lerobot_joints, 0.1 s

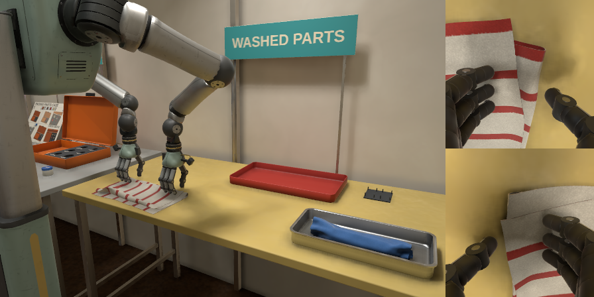R joints 66 28 -107 95 -63 -23 -25, 422 -125 835, 0 0 -100, -100 0 0, 51, tips 0 -35 145, 23 34 147, 0 34 146, -23 34 147. L joints 72 26 -115 95 -59 -20 -22, 427 124 837, 0 1 -100, 100 -1 0, 57, tips 0 38 145, 23 -37 146, 0 -37 147, -23 -36 147. Torso joints 894. Base. Camera -477 -919 1281, 82 52 -24, 53 -85 -2
{"right_j1.pos": 66.3, "right_j2.pos": 28.0, "right_j3.pos": -107.5, "right_j4.pos": 95.0, "right_j5.pos": -62.7, "right_j6.pos": -23.1, "right_j7.pos": -25.1, "right_grip.pos": 41, "right_thumb_x.pos": 0.0, "right_thumb_y.pos": -35.1, "right_thumb_z.pos": 144.7, "right_index_x.pos": 23.0, "right_index_y.pos": 33.8, "right_index_z.pos": 146.7, "right_middle_x.pos": 0.0, "right_middle_y.pos": 33.8, "right_middle_z.pos": 146.4, "right_ring_x.pos": -23.0, "right_ring_y.pos": 33.6, "right_ring_z.pos": 146.8, "left_j1.pos": 71.8, "left_j2.pos": 25.5, "left_j3.pos": -115.0, "left_j4.pos": 95.2, "left_j5.pos": -58.8, "left_j6.pos": -19.5, "left_j7.pos": -22.4, "left_grip.pos": 45, "left_thumb_x.pos": 0.0, "left_thumb_y.pos": 38.3, "left_thumb_z.pos": 144.8, "left_index_x.pos": 23.0, "left_index_y.pos": -36.7, "left_index_z.pos": 146.4, "left_middle_x.pos": 0.0, "left_middle_y.pos": -36.8, "left_middle_z.pos": 146.5, "left_ring_x.pos": -23.0, "left_ring_y.pos": -36.5, "left_ring_z.pos": 146.7, "t1.pos": 894.1, "forward.pos": 0.0, "left.pos": 0.0, "turn_left.pos": 0.0}

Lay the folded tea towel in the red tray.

{"right_j1.pos": 65.0, "right_j2.pos": 27.4, "right_j3.pos": -108.1, "right_j4.pos": 92.7, "right_j5.pos": -60.8, "right_j6.pos": -23.4, "right_j7.pos": -27.0, "right_grip.pos": 41, "right_thumb_x.pos": 0.0, "right_thumb_y.pos": -35.5, "right_thumb_z.pos": 144.8, "right_index_x.pos": 23.0, "right_index_y.pos": 33.6, "right_index_z.pos": 146.7, "right_middle_x.pos": 0.0, "right_middle_y.pos": 34.0, "right_middle_z.pos": 146.4, "right_ring_x.pos": -23.0, "right_ring_y.pos": 33.8, "right_ring_z.pos": 146.8, "left_j1.pos": 70.3, "left_j2.pos": 24.8, "left_j3.pos": -115.5, "left_j4.pos": 92.8, "left_j5.pos": -57.1, "left_j6.pos": -19.8, "left_j7.pos": -24.1, "left_grip.pos": 46, "left_thumb_x.pos": 0.0, "left_thumb_y.pos": 38.2, "left_thumb_z.pos": 144.8, "left_index_x.pos": 23.0, "left_index_y.pos": -37.1, "left_index_z.pos": 146.4, "left_middle_x.pos": 0.0, "left_middle_y.pos": -37.2, "left_middle_z.pos": 146.6, "left_ring_x.pos": -23.0, "left_ring_y.pos": -36.8, "left_ring_z.pos": 146.7, "t1.pos": 894.2, "forward.pos": 0.0, "left.pos": 0.0, "turn_left.pos": 0.0}
